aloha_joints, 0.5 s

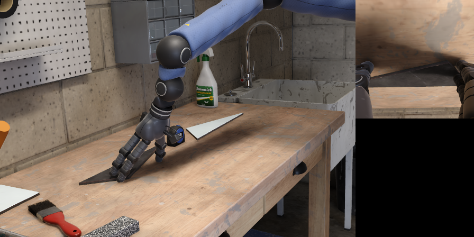R joints 102 15 -114 94 -66 -17 89, 896 17 23, 46 -5 -89, 17 98 4, 152, tips 0 -92 177, 15 90 179, -15 91 178. Torso joints 672. Camera 148 1178 494, 45 -86 -24, -89 -46 -6
[1.787, 0.258, -1.989, 1.645, -1.153, -0.298, 1.559, 1.00, 0.000, -0.092, 0.177, 0.015, 0.090, 0.179, -0.015, 0.091, 0.178, 0.672]

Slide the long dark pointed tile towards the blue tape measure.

[1.808, 0.248, -1.968, 1.661, -1.187, -0.282, 1.586, 1.00, 0.000, -0.092, 0.177, 0.015, 0.091, 0.178, -0.015, 0.090, 0.178, 0.672]
